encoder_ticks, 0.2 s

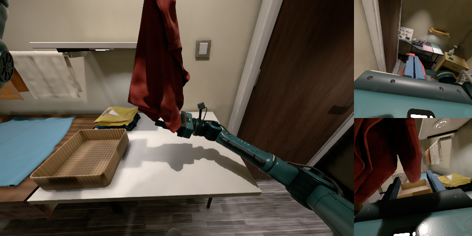R joints 55 29 -59 91 -17 35 -95, 499 52 200, 7 96 28, 100 -7 0, 68. L joints 120 15 -37 40 121 -90 -27, 466 50 627, 3 -98 -22, -100 -3 1, 2. Torso joints 257. Base. Head -1 31. Camera 119 -2 427, 85 -2 -52, -2 -100 0
2669,2381,1371,3083,1853,2447,966,68,3415,2215,1625,2506,3423,1029,1740,2,257,0,0,2048,2035,2405

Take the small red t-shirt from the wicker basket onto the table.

2675,2359,1364,3076,1845,2431,968,68,3415,2215,1625,2505,3424,1029,1740,0,257,0,0,2048,2035,2405
